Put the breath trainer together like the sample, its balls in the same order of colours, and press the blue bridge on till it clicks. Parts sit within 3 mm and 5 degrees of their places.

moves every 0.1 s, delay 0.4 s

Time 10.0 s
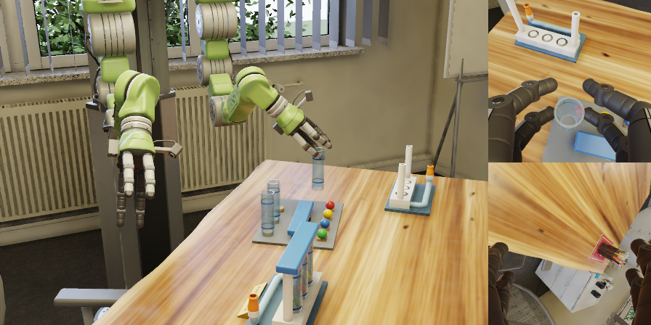C519 R445602496504571429529432433126t518426647i518574647m482574647r482426647e422593605 L552615621573568497496500400026t518521647i518479646m482477647r482523647e484605689

L555497513500490500500
L555498513500491499500r500491497
L556498513500491499500m500509497
L555497513499490499500r500490497
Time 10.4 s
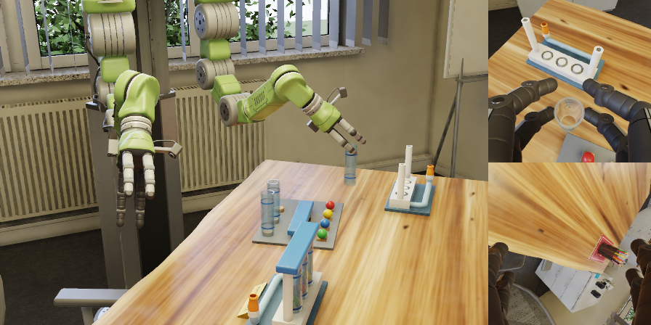C519 R445602496504571429529432433126t518426647i518574647m482574647r482426647e422593605 L575614626572569508511500401026t518521647i518479646m482477647r482523647e494602682

L555496513499490499500m500510497
L555498513499490500500
L549501517500489500500r500490497
L540505521500489499500m500511497
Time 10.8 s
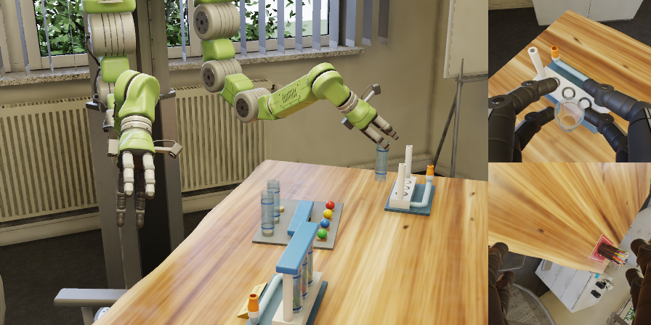C519 R445602496504571429529432433126t518426647i518574647m482574647r482426647e422593605 L598614631570569518524501403026t518521647i518479646m482477647r482523647e507597675

L516511523500492499500r500489497
L491514521
L477514516m500512497
L478509510r500488497
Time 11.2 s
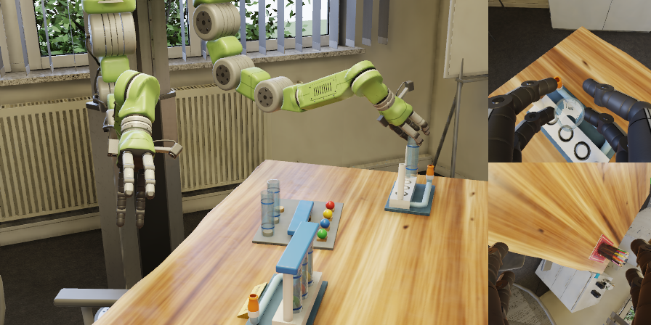C519 R446602496504571429529432433126t518426647i518574647m482574647r482426647e422593605 L622613638566569530541501409026t518521647i518479646m482477647r482523647e525586669

L487505505
L495502502500499500500m500513496
hold
hold
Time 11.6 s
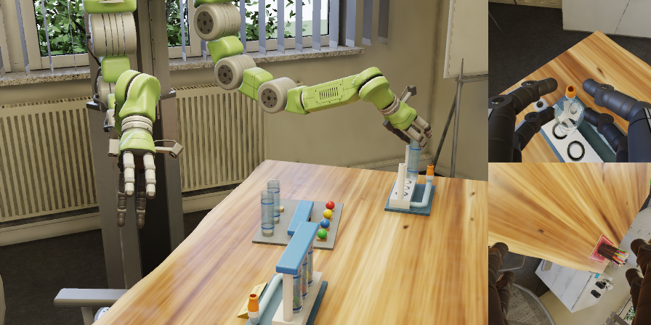C519 R445602496504570429529431433126t518426647i518574647m482574647r482426647e422593606 L619618646565568533545500411026t518521647i518479646m482477647r482523647e520593674

Lr500487496
Lm500514496
hold
hold
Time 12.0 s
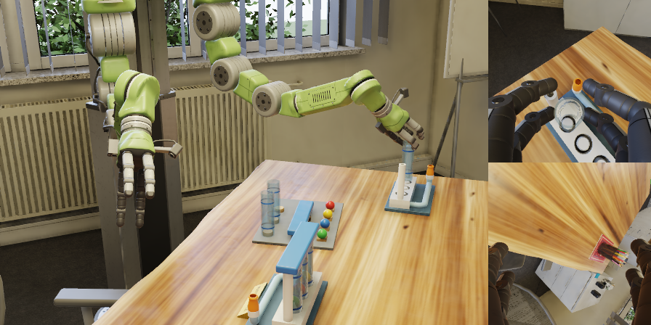C519 R446602496503571429529432433126t518426647i518574647m482574647r482426647e422593605 L617619646565568533546500411026t518521647i518479646m482477647r482522647e519593674

Lr500486496
Lm500514495
Lm500515495
hold
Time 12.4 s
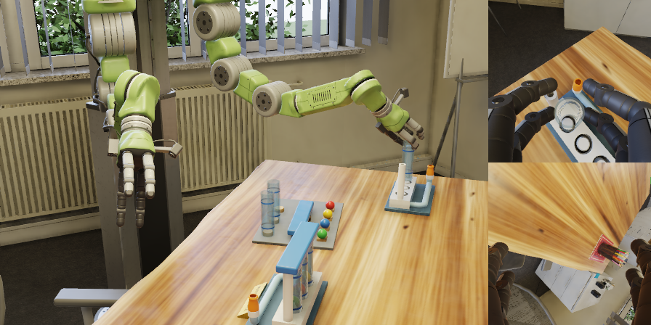C519 R445602496504570429529432433126t518426647i518574647m482574647r482426647e422593605 L617619646565568533546500411026t518521647i518479646m482478647r482522647e519593674

L499500501r500485495
L499502502m500515495
L500505502
L500506502m500516495
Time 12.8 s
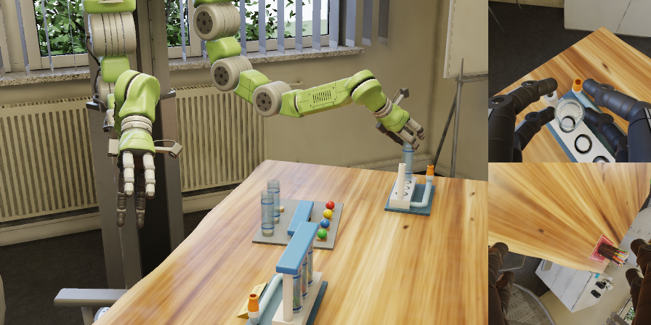C519 R446602496504571429529432433126t518426647i518574647m482574647r482426647e422593605 L617619646565568534546500411026t518521647i518479646m482478647r482522647e519593674

L500507501r500484495
L499509501
L499509501
L499508501
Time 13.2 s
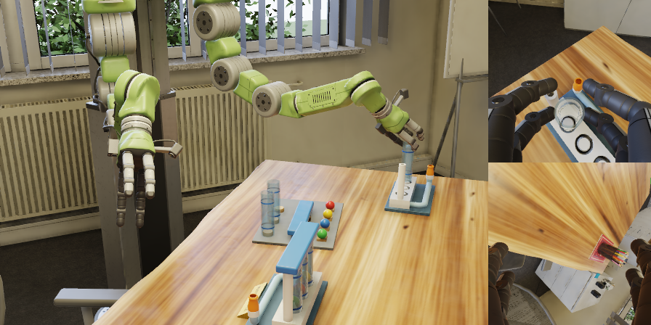C519 R445602496504571429529432433126t518426647i518574647m482574647r482426647e422593605 L617621647565568534546500411026t518521647i518479646m482478647r482522647e519594675

L499505501m500517494
Lr500483494
hold
L500500501
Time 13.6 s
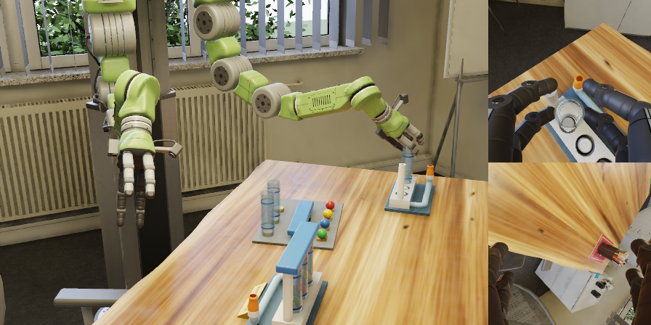C519 R446602496504571429529432433126t518426647i518574647m482574647r482426647e422593605 L617625647565568534546500411026t518521647i518479646m482478647r482522647e518595675

L500500501
Lt500505500i500495500m500512495r500488495
Lt500511500i500489500m500505496r500495496
Lt500511500i500489500m500503496r500498497
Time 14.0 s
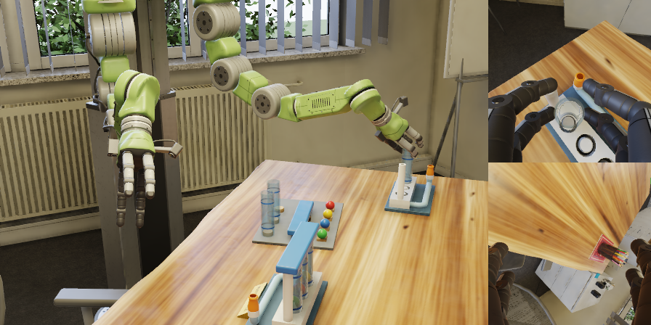C519 R445602496504570429529432433126t518426647i518574647m482574647r482426647e422593605 L617626647565568533546500411026t518521647i518479646m482478647r482522647e518595675

Lm500501497r500499498
Lm500500499r500501499
Lm500498500r500502500
L499494501m500497501r500503500
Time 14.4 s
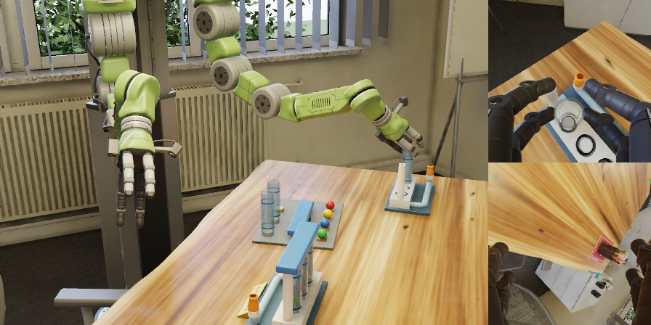C519 R445602496504571429529432433126t518426647i518574647m482574647r482426647e422593605 L617626647565568534546500411039t518528647i518473647m482477646r482523645e518595675

L499484501m500495501r500504501
L495476496500502500500m500493502r500506502
L485476487500505500500r500506502
L473482477500508500500m500496501
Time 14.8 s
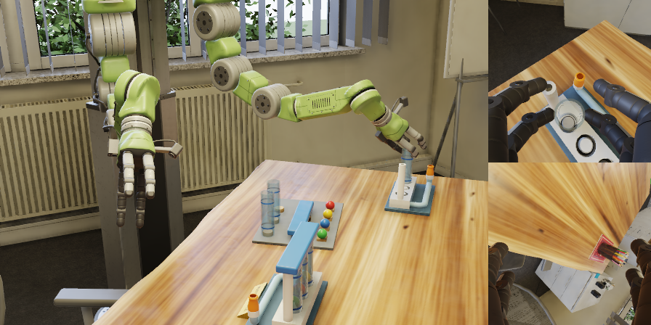C519 R446602496504570429529432433126t518426647i518574647m482574647r482426647e422593605 L617626647565568534546500411049t518533647i518468647m482476644r482525644e518595675

L464490469500511500500
L460496464500512500500
L458499462500513500500r500501500
L457499464500513500500
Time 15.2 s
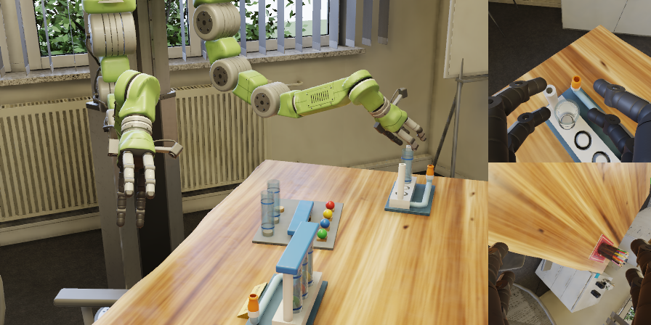C519 R446602496503570429529432433126t518426647i518574647m482574647r482426647e422593605 L614617643567568530542500409049t518533647i518468647m482469646r482531646e515594674

L456498466500513500500
L454499469500512500500
L452499472500512500500
L450499476499512500500
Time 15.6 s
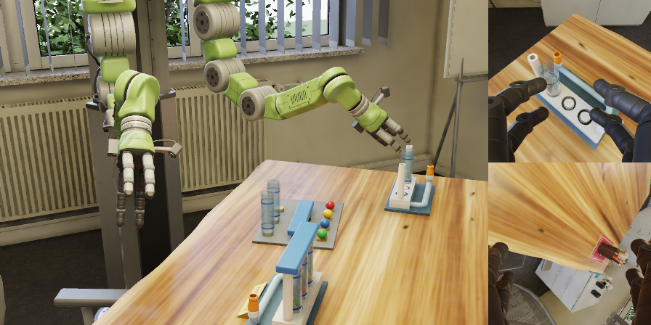C519 R445602496503571429529432433126t518426647i518574647m482574647r482426647e422593605 L597616628571568518525500403049t518533647i518468647m482468646r482532647e505597674

L449498479499512500500
L448499482500512500500
L447499485500512500500
L446499487500511500500
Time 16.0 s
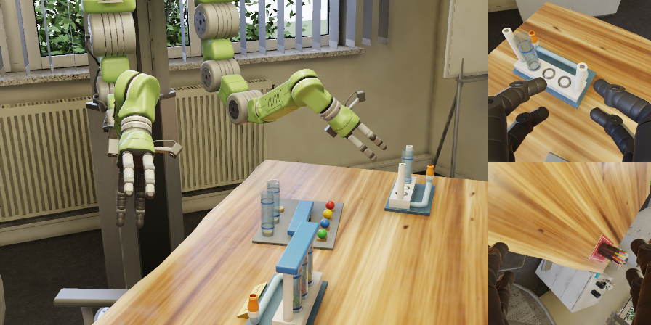C519 R445602496503571429529432433126t518426647i518574647m482574647r482426647e422593605 L580615616573568507510500400049t518533647i518468647m482468646r482532647e498599675

L445499490500511500500
L445499492500510500500
L445500493500510500500
L445499494500510500500
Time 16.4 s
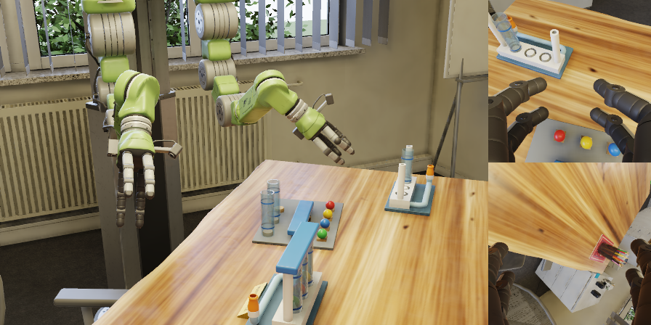C519 R445602496503571429529432433126t518426647i518574647m482574647r482426647e422593605 L559615608574567494492500400049t518533647i518468647m482468646r482532647e489602679

L445499494500510500500
L448500494500510501500
L456503493500509500500
L471508493500507500500
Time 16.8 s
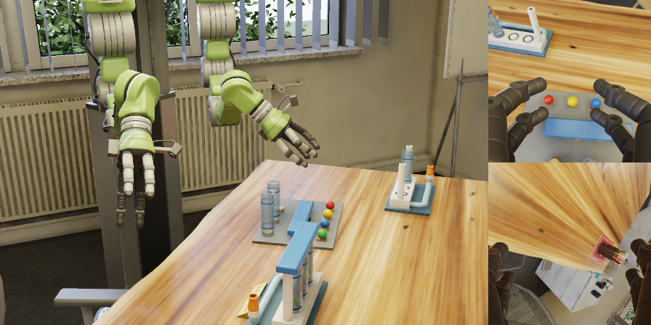C519 R445602496504571429529432433126t518426647i518574647m482574647r482426647e422593605 L533614603572567482476500403049t518533647i518468647m482468646r482532647e480604685

L490512493500504500500
L503512495
hold
hold
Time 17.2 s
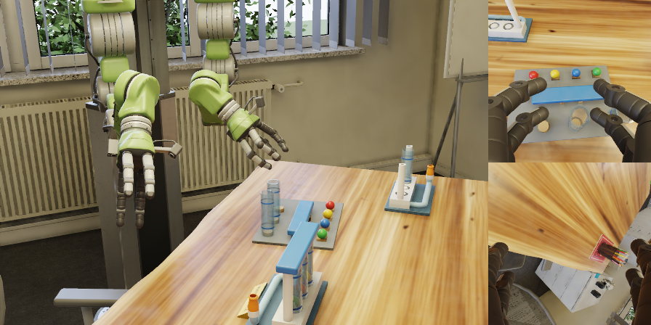C519 R445602496504571429529432433126t518426647i518574647m482574647r482426647e422593605 L513615600570566472463500407049t518533647i518468647m482468646r482532647e476605688

hold
hold
hold
L504507500r500499500
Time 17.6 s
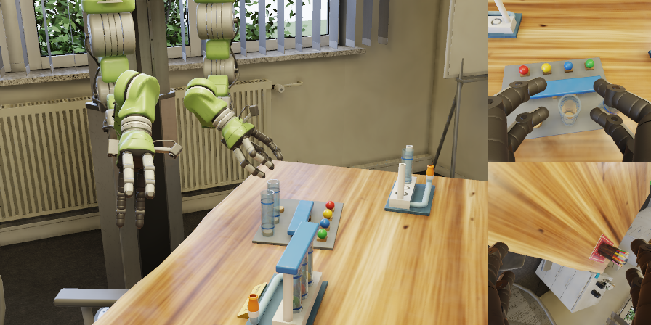C519 R446602496504571429529432433126t518426647i518574647m482574647r482426647e422593605 L513619598569566471461500408049t518533647i518468647m482468646r482532647e476606688

L507514498t500496499i500506499m500505499r500494499
L508518497t500499500i500501500m500500501r500499500
L507516498
L506515499m500498501
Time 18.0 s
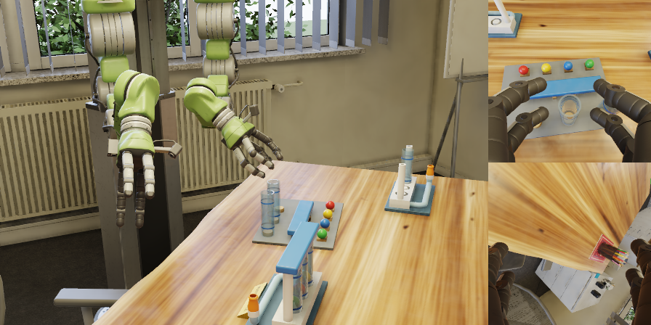C519 R445602496504571429529432433126t518426647i518574647m482574647r482426647e422593605 L513619598569566471461500408049t518533647i518468647m482468646r482532647e476606688

L504511500
L502506501
hold
hold
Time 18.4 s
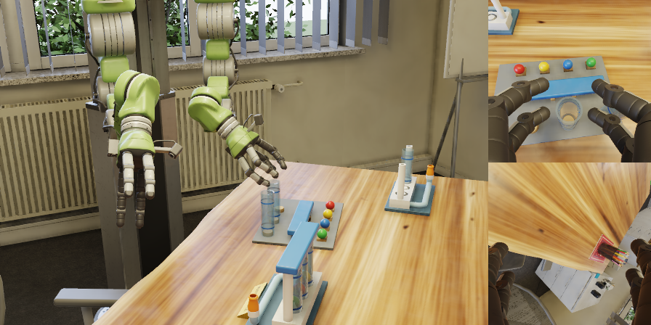C519 R445602496504571429529432433126t518426647i518574647m482574647r482426647e422593605 L516626596569567471461500408046t518531646i518469646m482469647r482530646e477608688

hold
Lt500495500i500505500m500506500r500495500
Lt500490500i500510500r500490500
Lt500493500i500505500r500495500
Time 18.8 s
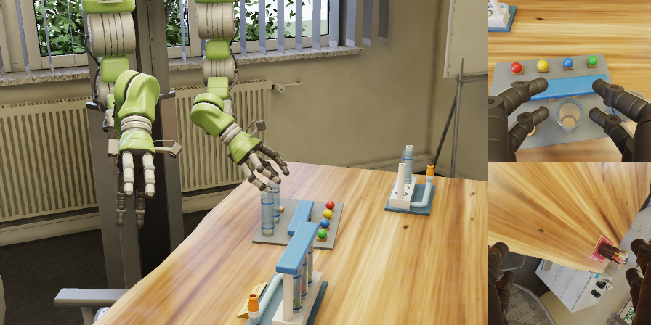C519 R445602496504571429529432433126t518426647i518574647m482574647r482426647e422593605 L517629596569566471461500408047t518531647i518469647m482469647r482531647e477609689

Lt500495500i500505500m500506500r500495500
Lt500499500i500501500m500502500r500499500
Lt500496499i500507498m500507498r500493498
Lt500492497i500512496m500512496r500488496
Lt500489496i500516494m500517494r500483494
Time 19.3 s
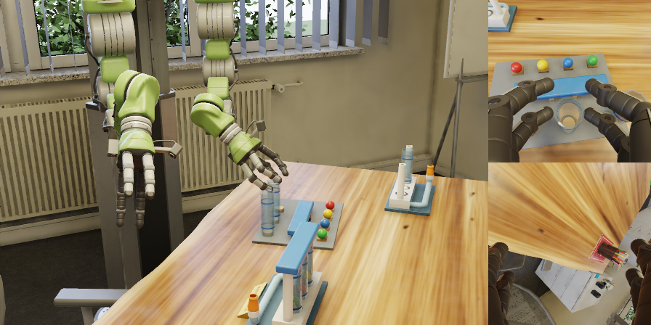C519 R445602496504571429529432433126t518426647i518574647m482574647r482426647e422593605 L517629596569566471461500408032t518524647i518476647m482474647r482524647e477609689

Li500512496
Lr500484495
L500493501t500508504i500489505m500502501r500499501
L500483501t500509504
L504473504500499500500
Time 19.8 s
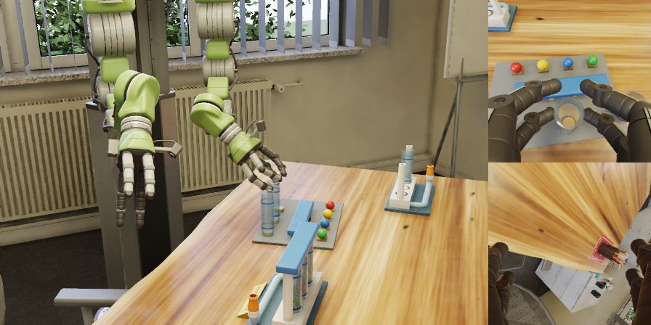C519 R445602496504571429529432433126t518426647i518574647m482574647r482426647e422593605 L517629596569567471461500408009t518514643i518489642m482478646r482522646e477609689

L512468508500496500500r500497500
L525472515500492500500m500504499
L537483523500488500500i500499500r500496499
L545493528500485500500m500505499r500495499
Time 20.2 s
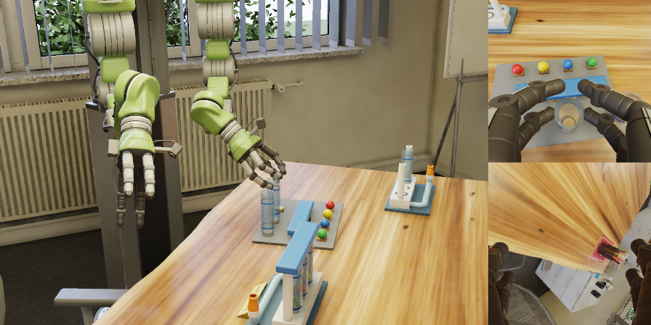C519 R445602496504571429529432433126t518426647i518574647m482574647r482426647e422593605 L517624596569567471461500408021t518519646i518482646m482477647r482524647e477607688

L548497529500484500500
L548497529500484500500r500494499
L547496529500484499500m500505498
L547496529500484499500m500506498r500494498
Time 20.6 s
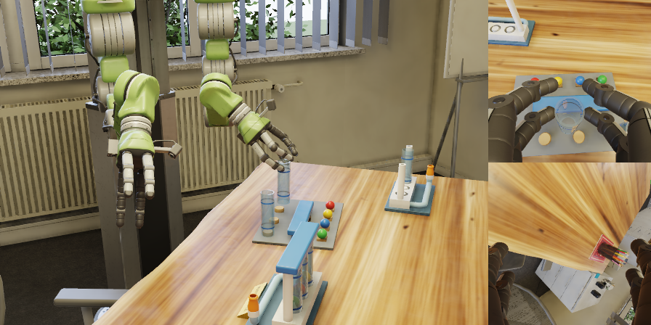C519 R445602496504571429529432433126t518426647i518574647m482574647r482426647e422593605 L529616603571567480473500404025t518521647i518480646m482477647r482523647e480605687

L547497529500484500500r500493498
L547497530500484500500
L548497529500485499500m500507498r500493498
L548497529500485499500
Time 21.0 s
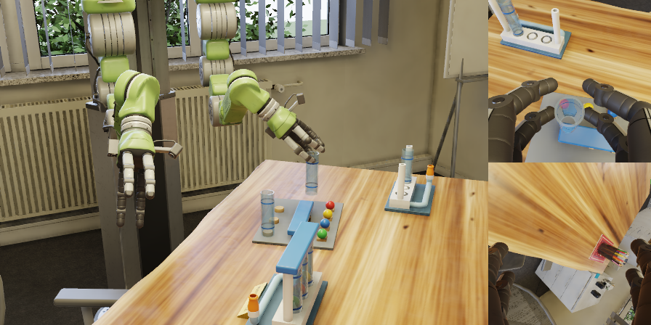C519 R445602496504571429529432433126t518426647i518574647m482574647r482426647e422593605 L546615613574567494492500400025t518521647i518479646m482477647r482523647e483604686

L548497529500484500500r500492498
L548498527500484500500m500508498
L550499524500484499500r500492497
L551503518500486499500r500491497
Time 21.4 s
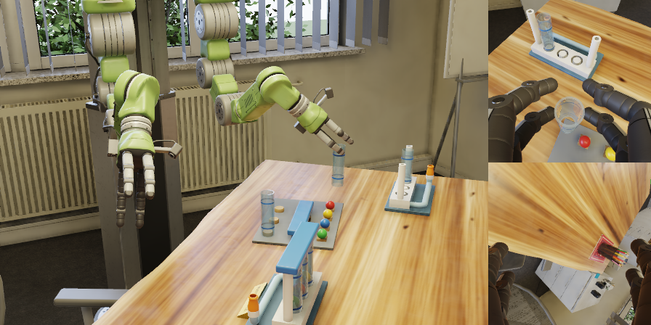C519 R445602496504571429529432433126t518426647i518574647m482574647r482426647e422593605 L569613627573567512517500401025t518521647i518479646m482477647r482523647e492602682

L552507510500490499500
L548510502500495500500m500509497
L541511497r500491497
L531510493m500510497
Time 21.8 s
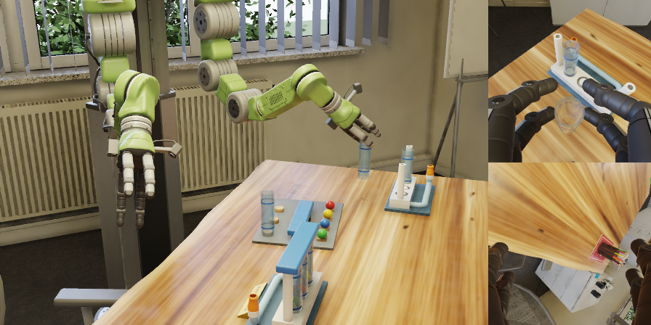C519 R445602496504571429529432433126t518426647i518574647m482574647r482426647e422593605 L586613636569567527536500407025t518521647i518479646m482477647r482523647e501599678

L522508493499501499500r500490497
L513505494
L505502497m500510497
Lm500511497
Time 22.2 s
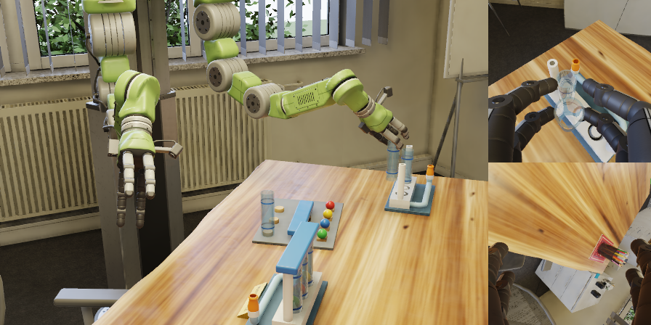C519 R446602496504571429529432433126t518426647i518574647m482574647r482426647e422593605 L608618638566567535546501411025t518521647i518479646m482477647r482522647e515592671

Lr500489497
hold
Lm500512497
hold
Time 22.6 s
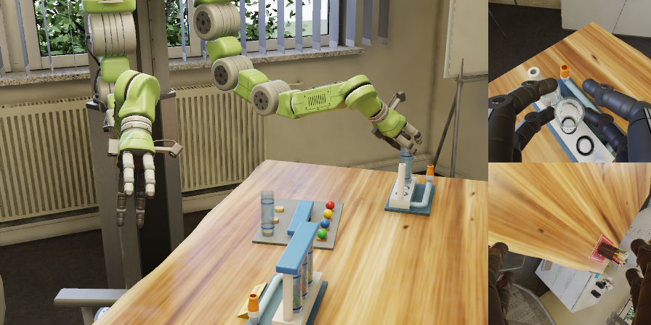C519 R445602496504571429529432433126t518426647i518574647m482574647r482426647e422593606 L613619636566567534545500411025t518521647i518479646m482477647r482522647e518591669

L499499500r500488497
hold
Lm500512496
hold
Lm500513496r500487496
hold
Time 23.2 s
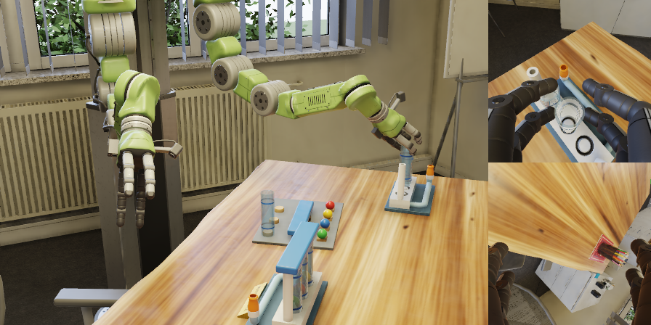C519 R446602496504571429529432433126t518426647i518574647m482574647r482426647e422593605 L613619635567567533545500411025t518521647i518479646m482478647r482522647e517591669

L500500501
L500502501m500513496r500486496
L500504501
L499506501
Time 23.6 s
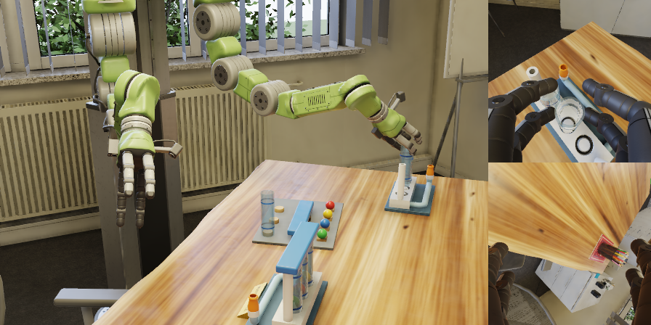C519 R445602496504571429529432433126t518426647i518574647m482574647r482426647e422593605 L612619635567567533545500411025t518521647i518479646m482478647r482523647e517591669

L499507501m500514496r500486495
L499509501
L500509501r500485495
L500508501
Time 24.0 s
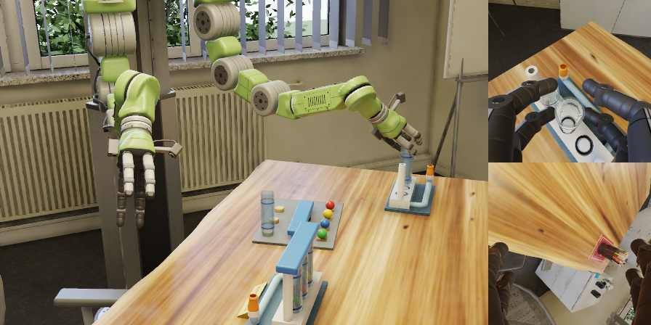C519 R445602496504571429529432433126t518426647i518574647m482574647r482426647e422593605 L613621635566567533545500411025t518521647i518479646m482478647r482522647e517592669

L500505501
Lm500515495r500485495
hold
hold
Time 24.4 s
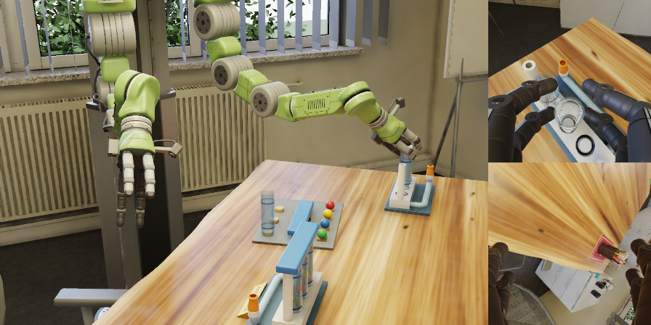C519 R445602496504571429529432433126t518426647i518574647m482574647r482426647e422593605 L613624635566567533545500411025t518521647i518479646m482478647r482522647e517593669

Lt500505500i500495500m500511496r500489496
Lt500510500i500490500m500504496r500496496
Lt500511500i500489500m500501497r500499497
Lm500499497r500501497
Lm500498499r500502499
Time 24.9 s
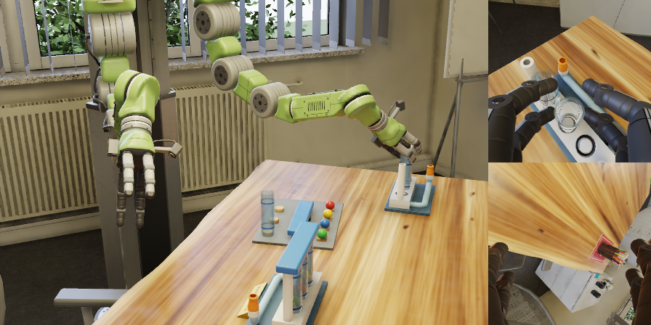C519 R445602496504571429529432433126t518426647i518574647m482574647r482426647e422593605 L613625635567567533545500411025t518521647i518479646m482478647r482522647e517593669

Lm500497500r500504500
Lm500495501r500505501
Lm500493502r500507502
L499496501m500494502r500506502
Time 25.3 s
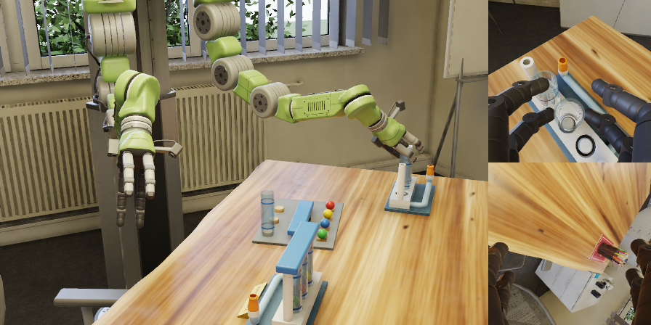C519 R446602496504571429529432433126t518426647i518574647m482574647r482426647e422593605 L613626635566567533545500411047t518532647i518469647m482476644r482524644e517593669

L499485501
L495476497500501500500m500498501
L486474487500505500500
L475480475500510500500
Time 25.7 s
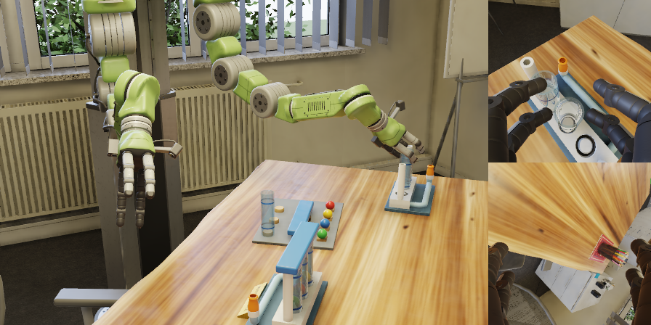C519 R445602496504571429529432433126t518426647i518574647m482574647r482426647e422593605 L613625635567567533545500411049t518532647i518468647m482472645r482528645e517593669

L466488465500514499500
L462493461500515499500
L461496460500516500500
L460496460500516500500
